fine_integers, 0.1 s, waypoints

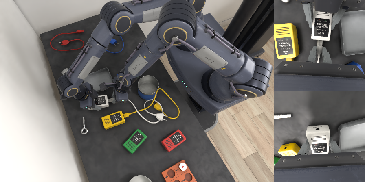R 569 -64 22, -33 8 -94, -23 -97 0, 55. L 488 -44 30, 34 -9 -94, -23 -97 1, 18. Base. Camera 536 335 912, -17 -38 -91, -91 41 0
56876,-6393,2232,-30384,3574,5224,5463,48789,-4401,3050,30244,-3503,5473,1779,0,0,0

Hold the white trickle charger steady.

56642,-6247,2167,-30336,3645,5375,4462,49377,-4575,3102,30187,-3594,5540,12,-1,1,0
